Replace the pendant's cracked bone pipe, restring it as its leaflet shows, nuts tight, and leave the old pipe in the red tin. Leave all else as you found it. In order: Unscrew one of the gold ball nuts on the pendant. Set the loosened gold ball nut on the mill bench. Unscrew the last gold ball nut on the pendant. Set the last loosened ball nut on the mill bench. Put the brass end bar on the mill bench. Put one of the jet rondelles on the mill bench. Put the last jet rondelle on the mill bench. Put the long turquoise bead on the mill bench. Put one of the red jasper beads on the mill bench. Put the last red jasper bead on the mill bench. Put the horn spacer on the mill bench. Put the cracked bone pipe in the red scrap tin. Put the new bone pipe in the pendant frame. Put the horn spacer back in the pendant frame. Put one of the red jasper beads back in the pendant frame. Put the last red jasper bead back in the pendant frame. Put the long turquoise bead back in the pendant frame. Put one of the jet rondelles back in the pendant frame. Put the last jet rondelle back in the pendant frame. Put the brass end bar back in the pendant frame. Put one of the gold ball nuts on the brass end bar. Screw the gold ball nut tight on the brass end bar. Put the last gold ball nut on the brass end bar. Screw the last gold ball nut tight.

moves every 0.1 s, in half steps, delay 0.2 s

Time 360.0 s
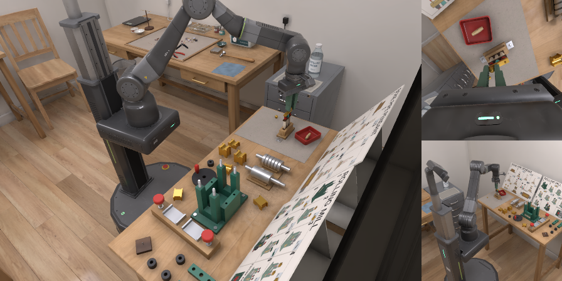C540 R567665485500600500404500472012e487567510

R497498500500610500500
R497498500500610500500
R497498500500610500500
R497498500500610500500
R497498500500610500500
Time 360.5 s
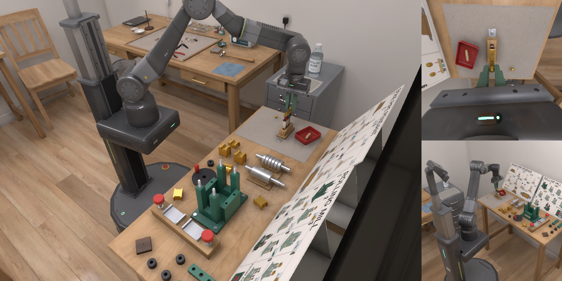C540 R567665485500600500428500570012e487567510

R497498500500586500500
R497498500500540500500
hold
hold
R499498499500500500510
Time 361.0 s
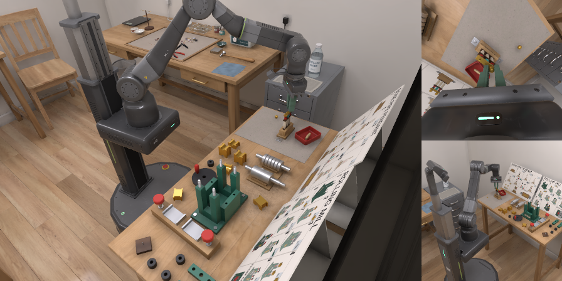C540 R567665485500600500490500599012e487567510

R499498499500500500507
hold
hold
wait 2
R497498500500492500500
R497498500500454500500
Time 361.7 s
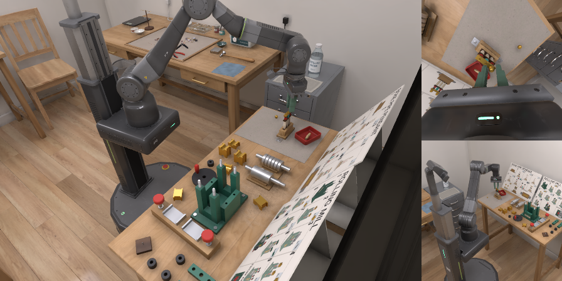C540 R567665485500600500490500600019e487567510

R497498500501412499500
R497498500501394499500
R497498497500392500500
R499498499500390500500
R497498500500390500500
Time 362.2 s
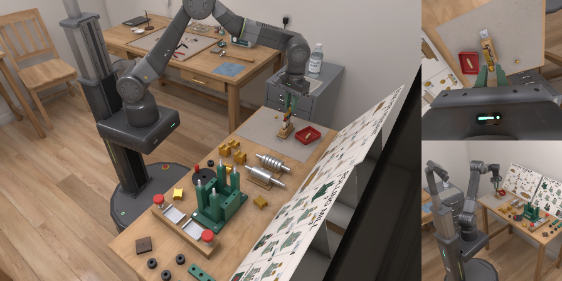C540 R567665485500600500424500565019e487567510

R497498500500390500500
R497498500500390500500
R497500500500390500500
R497498500500390500500
R499498499500390500500
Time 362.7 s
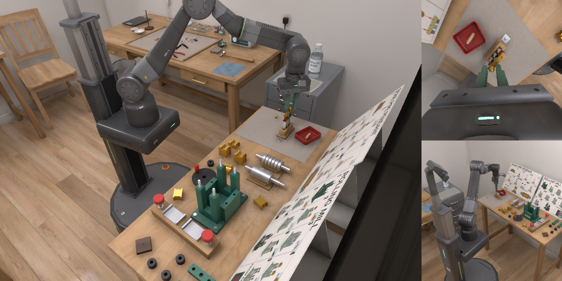C540 R567665485500600500403500477019e487567510

R499498499500390500500
R497498500500390500500
R497498500500390500500
R497498500500390500500
R499498499500390500500
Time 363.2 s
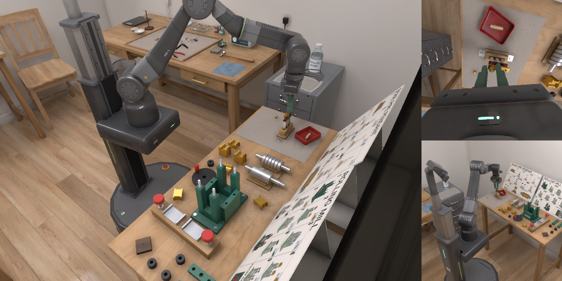C540 R567665485500600500482500402019e487567510

R499498499500392500500
R497500500500392500500
R497498500500390500500
R497498500500390500500
R497498500500390500500
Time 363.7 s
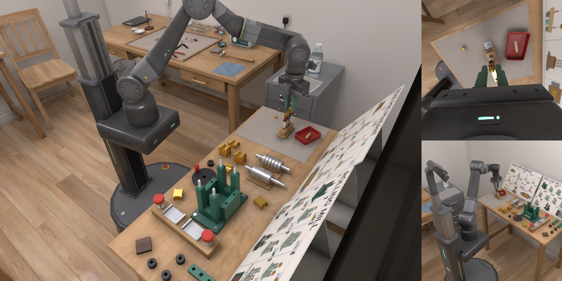C540 R567665485500600500576500435019e487567510

R497498500500390500500
R499498499500390500500
R499498499500390500500
R497498500501390499500
R497498500501390499500
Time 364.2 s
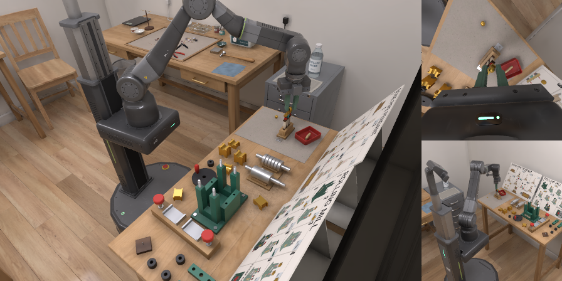C540 R567665485500600500597500523019e487567510

R499498499500390500500
R499498499500398500500
R497498500500436500500
hold
hold
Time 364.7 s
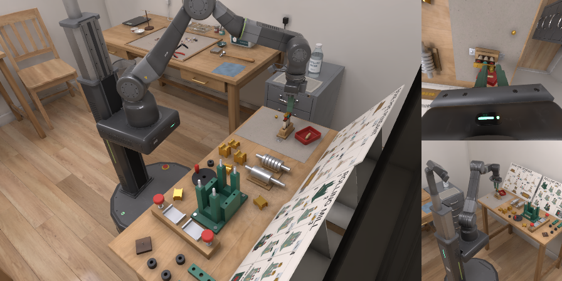C540 R567665485499600500533500595019e487567510

hold
R499498499501500499481
hold
R497498500
hold
hold
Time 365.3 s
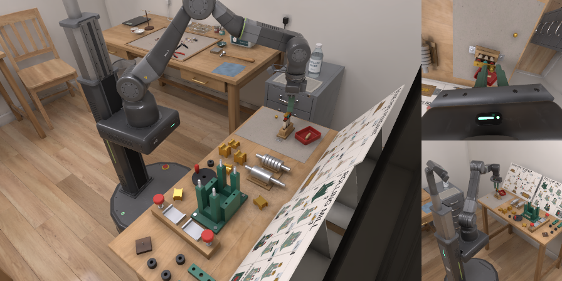C540 R567665485500600501531500595018e487567509

hold
R497498500500526500500
R497498500500570500500
R497498500500600500500
R499498499500608500500
